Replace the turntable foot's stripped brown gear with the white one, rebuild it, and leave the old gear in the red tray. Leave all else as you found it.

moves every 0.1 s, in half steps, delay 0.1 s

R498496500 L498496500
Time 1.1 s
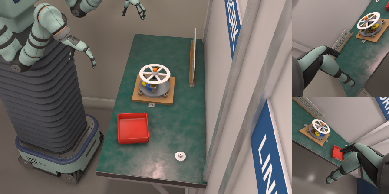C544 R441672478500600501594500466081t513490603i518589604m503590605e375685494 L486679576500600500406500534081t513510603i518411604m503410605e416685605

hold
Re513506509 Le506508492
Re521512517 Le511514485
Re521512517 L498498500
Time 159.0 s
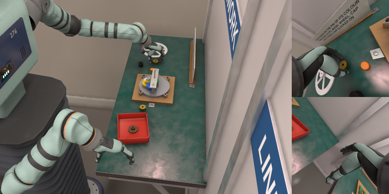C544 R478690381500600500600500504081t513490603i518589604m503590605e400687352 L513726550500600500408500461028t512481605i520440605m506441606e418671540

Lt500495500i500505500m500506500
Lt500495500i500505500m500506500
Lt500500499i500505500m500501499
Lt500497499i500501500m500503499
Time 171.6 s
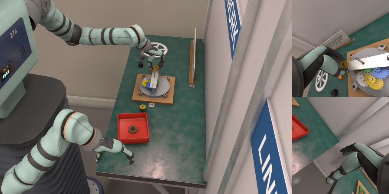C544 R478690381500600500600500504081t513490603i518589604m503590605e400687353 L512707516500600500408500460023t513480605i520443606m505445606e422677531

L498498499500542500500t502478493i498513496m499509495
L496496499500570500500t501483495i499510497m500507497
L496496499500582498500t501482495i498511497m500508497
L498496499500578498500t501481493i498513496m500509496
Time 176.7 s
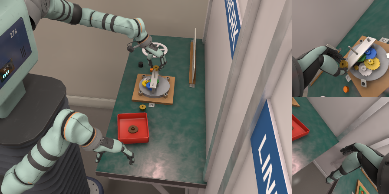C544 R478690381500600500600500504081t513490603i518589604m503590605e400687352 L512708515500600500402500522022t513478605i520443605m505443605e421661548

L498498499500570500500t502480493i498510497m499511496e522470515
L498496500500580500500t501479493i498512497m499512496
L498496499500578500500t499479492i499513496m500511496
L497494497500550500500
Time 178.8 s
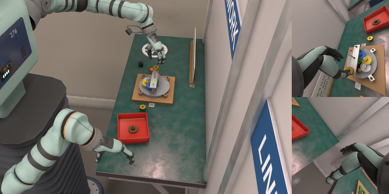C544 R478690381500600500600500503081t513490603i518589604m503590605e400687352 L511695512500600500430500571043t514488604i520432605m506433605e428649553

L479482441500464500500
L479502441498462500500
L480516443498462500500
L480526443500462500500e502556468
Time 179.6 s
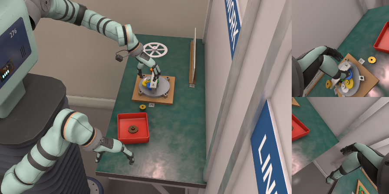C544 R478690381500600500600500503081t513490603i518589604m503590605e400687352 L503701487500600501402500522043t514489604i520432605m506433605e428661546

L479546441500462500500
L480548445500462500500
L484544454500470498500
L488540468500480498500
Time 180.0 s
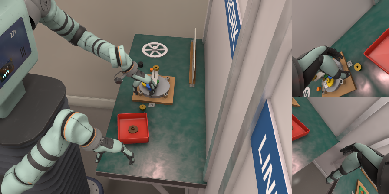C544 R478690381500600500600500503081t513490603i518589604m503590605e400687352 L499712474500600500400500493043t514489604i520432605m506433605e427676530

L492532484500490500500
L495522495
L498512500
hold
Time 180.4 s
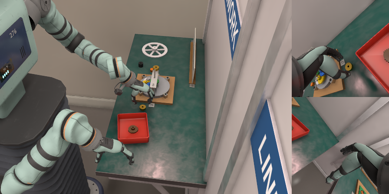C544 R478690381500600500600500504081t513490603i518589604m503590605e400687352 L498718471500600500401500487043t514489604i520432605m506433605e425681523

hold
hold
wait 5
L500514500t499495500i500505500m500504500
L500530500
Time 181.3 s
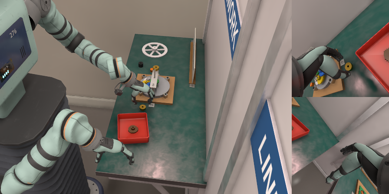C544 R478690381500600500600500504081t513490603i518589604m503590605e400687352 L498720471500600500401500487042t513488604i520433605m506433605e425681523

L498528499t499495500i500505500m500504500
L496522499t500496500i500505500m500504500
Li500505500m500504500
L498500499t500497500i500505500m500504500
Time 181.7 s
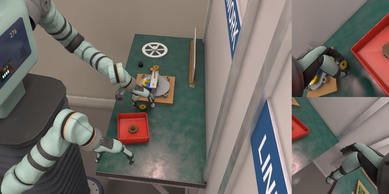C544 R478690381500600500600500504081t513490603i518589604m503590605e400687352 L498725471500600500401500487032t513483604i520439605m506438605e424681523

Lt500497500i500505500m500504500
Lt500497500i500505500m500504500
Lt500497500i500505500m500504500
L498498500t500497501i500505500m500504501
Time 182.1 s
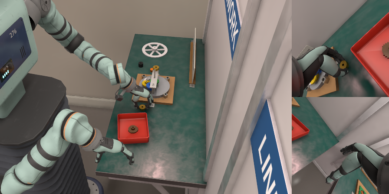C544 R478690381500600500600500504081t513490603i518589604m503590605e400687352 L498725471500600500401500487024t513480604i520445606m506443605e424682523

Lt500501501i500499500m500504501
Lm500504500
Lt500498500i500501500m500501500
L498494500t500492498i500505499m500502499
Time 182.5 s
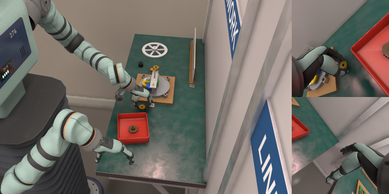C544 R478690381500600500600500504081t513490603i518589604m503590605e400687352 L498726471500600500401500487023t513481605i520444606m506446606e424681523

L498482499t501487497i499507498m500503498
L500466500500498500500t501490498i499505499e507498504
L503444505500496500500t501490498i499506499m500504498e511496503
L505426511500494500500t501490498e510498498
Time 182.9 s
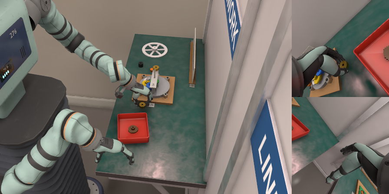C544 R478690381500600500600500504081t513490603i518589604m503590605e400687352 L498721471500600500401500486020t513479605i520446606m506446605e425681523

L512418522500488500500t501488497i499507498m499505498e513500493
L521420534500482500500t501487496
L529434548502476500500i499508497m499506498
L533452556502472500500
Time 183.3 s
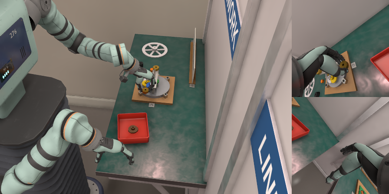C544 R478690381500600500600500504081t513490603i518589604m503590605e400687353 L502704478500600499403500475020t513479604i520446606m505446605e427681522

L529478550500474500500t501487497
L523502542500480500500
L515512527502486500500
L508512515501492498500
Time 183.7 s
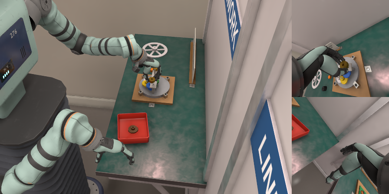C544 R478690381500600500600500504081t513490603i518589604m503590605e400687353 L508701488499600500409499459019t512479604i521447605m505447605e430681521

L501506506e502494508
L499500502
hold
hold
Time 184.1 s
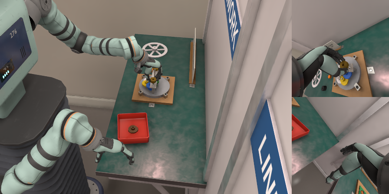C544 R478690381500600500600500504081t513490603i518589604m503590605e400687353 L509703489500600500410500457019t512479604i521447605m505447605e430680522

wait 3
L500498500
hold
L500500500
L500504498
L498508499
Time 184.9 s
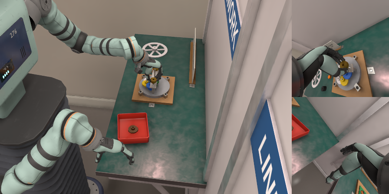C544 R478690381500600500600500504081t513490603i518589604m503590605e400687353 L510703490500600500410500457019t512479604i521447605m505447605e430680522

L498508499
hold
hold
hold
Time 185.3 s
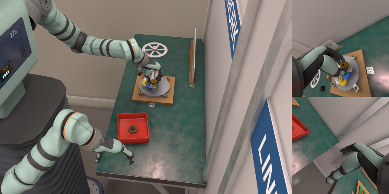C544 R478690381500600500600500504081t513490603i518589604m503590605e400687353 L510705489500600500410500457019t512479604i521447605m505447605e430680522

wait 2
L498502500m501504499
L498506500
L498504499
hold
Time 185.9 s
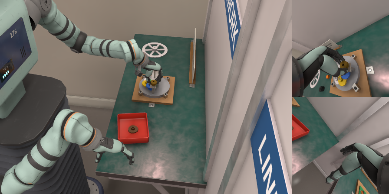C544 R478690381500600500600500504081t513490603i518589604m503590605e400687353 L510707489500600500410500457020t512479604i521447605m506447605e429680522

hold
hold
L498496499
Lt503486497m499505498
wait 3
L498496499500542500500
L498496499500586502500
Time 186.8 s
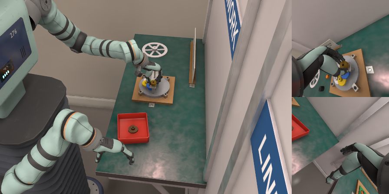C544 R478690381500600500600500504081t513490603i518589604m503590605e400687353 L510707489500600500410500457019t512479605i521447605m505447605e429680522

L496498499500602500500
L494496500500596500500
L494496500500560500500
L496496499t502488497i498510498m500506498
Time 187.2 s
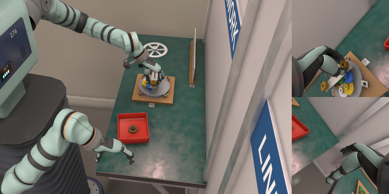C544 R478690381500600500600500503081t513490603i518589604m503590605e400687352 L509707489500600501403500524019t513478605i521446605m505446605e430665542

hold
hold
Lt501491498i498508498m500505498
L498498499t500497499i499503499m500502499
L503500495t500501500i500499500m500499500
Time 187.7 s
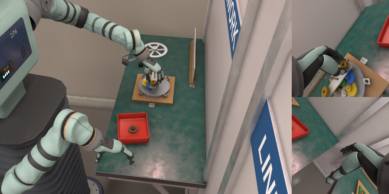C544 R478690381500600500600500504081t513490603i518589604m503590605e400687353 L509707489500600500405500533020t513478605i520445606m505446606e430663544

L511500495t500501500
L521500503t500501500i501497500m500497500
L527500510t500499500i500496500m500497500
L532500504t500499499i500493499m500494500
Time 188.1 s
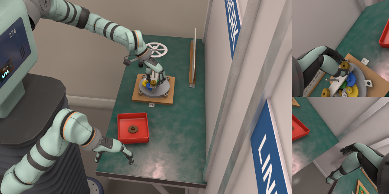C544 R478689381500600500600500504081t513490603i518589604m503590605e400687353 L512707490500600500405500533028t513485605i520444606m505445605e432663543

L533500492t501497499
L523498478t503495499i500497500
L508496467t505495499i500499500
L490496468t507496500
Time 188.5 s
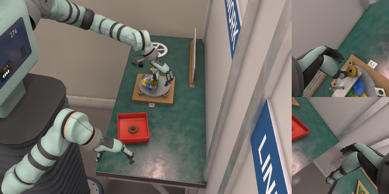C544 R478690381500600500600500504081t513490603i518589604m503590605e400687352 L518708489500600500406500533035t508486604i520438605m505439605e437663540

L473496476t508500501
L465498492t506504501
L463498507t504507502
L474500521t500509502i500501500
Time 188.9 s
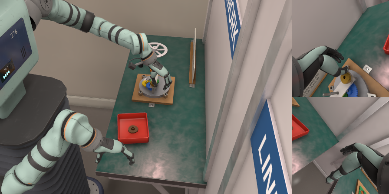C544 R478690380500600500600500503081t513490603i518589604m503590605e400687352 L515707484500600500406500533025t517476603i520438605m505439605e436665539

L489500530t497508501
L505500530t495506500
L520498522t493502500
L529498507t493499500
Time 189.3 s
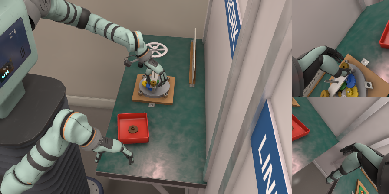C544 R478690381500600500600500504081t513490603i518589604m503590605e400687352 L512708490500600500405500532038t517489605i520439605m505439605e433662542

L531498492t495495500
L523496478t498493500
L509496469t502492500
L490496468t506492500
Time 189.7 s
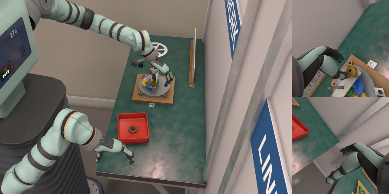C544 R478690381500600500600500504081t513490603i518589604m503590605e400687352 L518708489500600501405500533037t506489604i520439605m505439605e437663540

L475496473t509496500
L466496488t510502501
L462498505t507507501
L472500521t503511501
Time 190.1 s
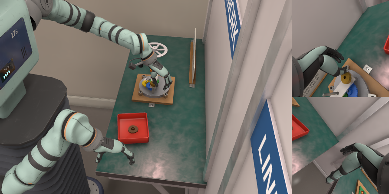C544 R478690380500600500600500503081t513490603i518589604m503590605e400687352 L515708484500600500406500533022t514474603i520439605m505439605e436664539

L487500530t498511501
L505500530t495509501
L520500524t493505501
L529498509t493500500
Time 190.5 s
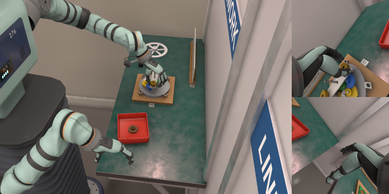C544 R478689381500600500600500504081t513490603i518589604m503590605e400687352 L512708489500600500405500532036t519488604i520439605m505439605e432663542

L531496492t494496500
L523492478t497492500
L511488470t501489500
L493476479t505486500
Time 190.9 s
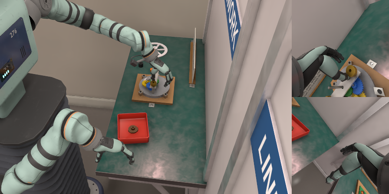C544 R478690381500600500600500504081t513490603i518589604m503590605e400687353 L518708489500600501405499533043t506495604i520439605m505439605e437663540

L476466494t510485500
L458474504t513488500
L447490511500500500500t508495500
L464510511t502501500
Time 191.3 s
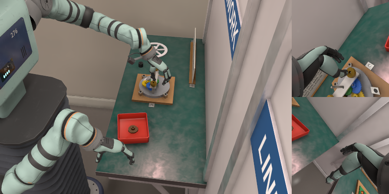C544 R478690381500600500600500503081t513490603i518589604m503590605e400687352 L514704488500600500406500533029t511481604i520439605m505439605e434661543

L487526505
L498520500t499503501
Lt499502500
hold
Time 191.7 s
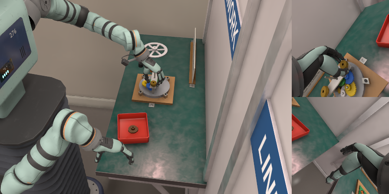C544 R478690381500600500600500503081t513490603i518589604m503590605e400687352 L509708489500600500406500533030t513481604i520439605m505439605e430662544

hold
L496496499
hold
hold
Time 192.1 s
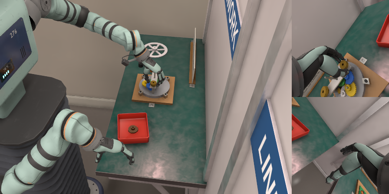C544 R478690381500600500600500504081t513490603i518589604m503590605e400687353 L509708489500600500406500533031t513483604i520439605m505439605e430662544

hold
Lt500496500i500505500m500505500
L498496499500498500500
Lt500496500i500506500m500505500
L498496499500502500500t500496500m500506500
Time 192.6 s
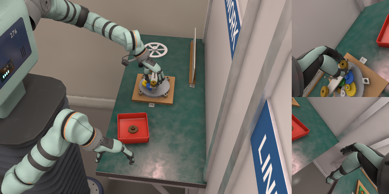C544 R478690381500600500600500504081t513490603i518589604m503590605e400687353 L509708489500600500405500532025t513480604i520442605m505442606e430662544

Li499500500m500501500
L498498500500504500500t500499500
L498498499500506500500t500492498i499507498m500505497
L498496499500514500500t501483495i499512497m500510496
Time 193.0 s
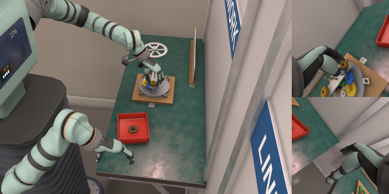C544 R478690381500600500600500504081t513490603i518589604m503590605e400687353 L509708489500600500406500534022t513478604i520443606m505443606e430662544

L498498499500542500500t502480493i499514496m500512495
L496498499500570500500t502480493i498513496e522456521
L496496501500582500500t501477491m499512495
L498496499500578500500t500478492i498513496
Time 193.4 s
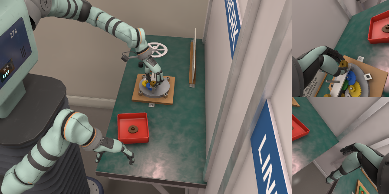C544 R478690381500600500600500504081t513490603i518589604m503590605e400687353 L509708489500600500421500561018t515476604i521445605m506445605e433656547

L496496499500548498500
L496496499t497478492
L496496499500504500500
Lt495478492i497514495m501510496
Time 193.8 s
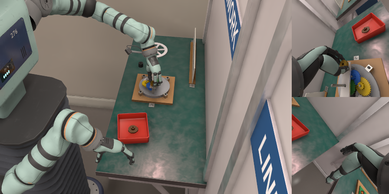C544 R478690381500600500600500504081t513490603i518589604m503590605e400687353 L509708490501600500448501586018t517476604i521444606m504447605e437652548

L495496497
Lt496484495i498511497m500508497
Lt499494498i500504499m500503499
L496496499500498502500t501500500i501500500m499500500
Lt500501500i501499500m500499500
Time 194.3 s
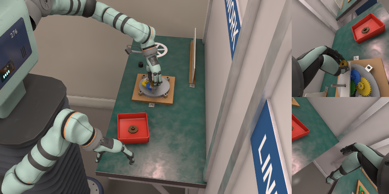C544 R478690381500600500600500504081t513490603i518589604m503590605e400687353 L509708490500600500449501586018t517476604i520444606m504446605e438652548

L495496497502502500500t500502500i500498500m500498500
Lt499502500i500498500m500497500
L498492499t498506500i500494500m500494500
L498478499t497508500i500493499m501490499
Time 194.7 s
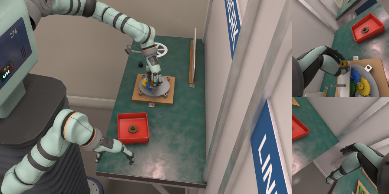C544 R478690381500600500600500504081t513490603i518589604m503590605e400687353 L509708489500600500449500586023t518478604i521442606m504443605e438651548

L498466500t496507500
L496458507500498500500i499497500m502495500
L493454514500496500500
L489454530500494500500t499501500e483472521
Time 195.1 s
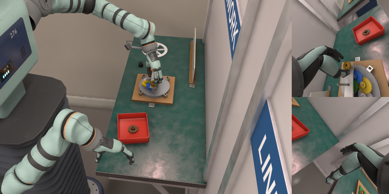C544 R478690381500600500600500504081t513490603i518589604m503590605e400687353 L509702490500600500448500586038t514485604i521435605m505434605e438648550

L486460549500490500500t499501500m500501500e470466528
L480470567500486500500e461458533
L477482580500484500500e454462530
L476502586500484500500
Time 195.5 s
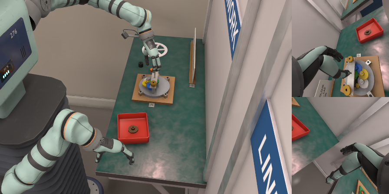C544 R478690381500600500600500504081t513490603i518589604m503590605e400687353 L506694501500600500442500581039t513486604i520434606m505434605e431639556

L475522589500482500500
L475538589500482500500
L475550589500482500500
L474556587502482500500
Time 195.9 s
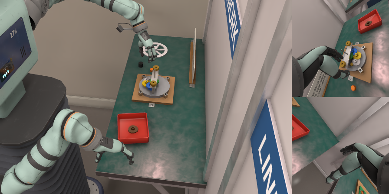C544 R478690381500600500600500504081t513490603i518589604m503590605e400687352 L501698521500600499432501573039t513487604i520435606m505435605e420636560

L476560584502482500500
L481562571502486500500
L483562554502490501500
L488542534502492501500
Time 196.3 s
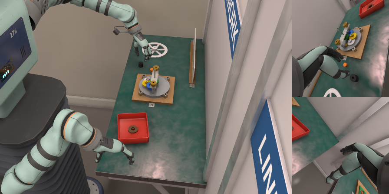C544 R478690381500600500600500504081t513490603i518589604m503590605e400687352 L496712539500600499423501564039t513487604i520435606m505435605e412643559

L493518520502494500500
L496504509
L498498500
hold
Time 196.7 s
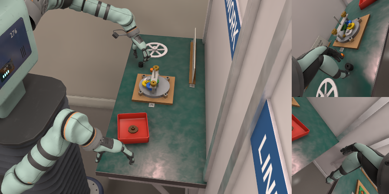C544 R478690381500600500600500504081t513490603i518589604m503590605e400687352 L495718545500600500420500560039t513487604i520435606m505435605e410647558

hold
hold
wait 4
L497512497t500495500i500506499m500505500
L499528496
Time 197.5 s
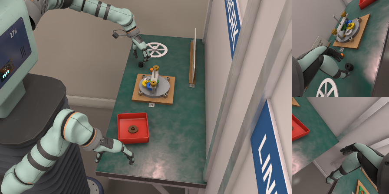C544 R478690381500600500600500504081t513490603i518589604m503590605e400687352 L495719545500600500420500560039t513487604i520435606m505435605e411647558

L499528496i500505500m500505500
L498520499t500496500i500504500m500505500
L498510499i500504500m500505500
Lt499497500i500505500m500505500
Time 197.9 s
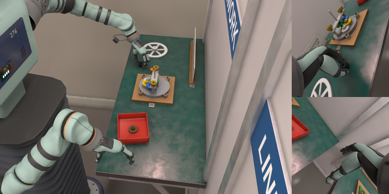C544 R478690381500600500600500504081t513490603i518589604m503590605e400687352 L495725545500600500420500560027t513481604i520441605m505441605e411652556

Lt499497500i500504500m500505500
Lt500497500i500504500m500505500
Lt500496500i500504500m500505500
Lt500501500i500504500m500501500
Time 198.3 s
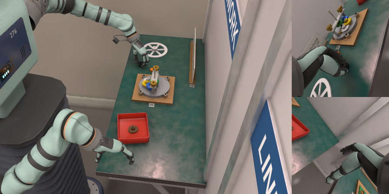C544 R478690381500600500600500504081t513490603i518589604m503590605e400687352 L495725545500600500420500560019t513479604i520447605m505447606e412652555

Li500505500m500499500
Lt500496499i500501499m500502499
Lt501490498i499501499m500504498
L498494499t501491499m500504499
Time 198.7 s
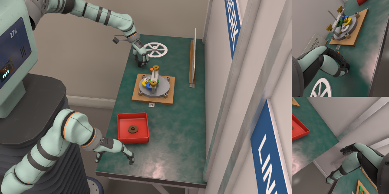C544 R478690381500600500600500504081t513490603i518589604m503590605e400687352 L495725545500600500420500560019t512479604i520448605m505448605e412652555

L498480499t501494499m500503499
L499466496t501494499i500503499
L504452483500496500500t500493498m500504498
L510442465500492500500
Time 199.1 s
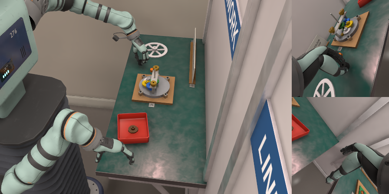C544 R478690381500600500600500504081t513490603i518589604m503590605e400687352 L495721544500600500420500560017t513478604i520447605m505448605e411650557

L517436444500486500500
L526434430498482500500t500491498i499504499m500505498
L526432423498480500500t501490498
L526434421500480498500
